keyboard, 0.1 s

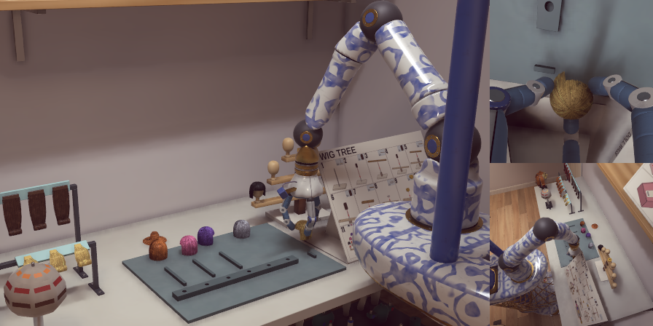R 162 667 1557, -1 100 0, -26 0 97, 41, tips 0 -29 147, 25 14 147, -25 14 147. Base. Camera 747, 0 30 95, 100 -1 0

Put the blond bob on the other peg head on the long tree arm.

> x15
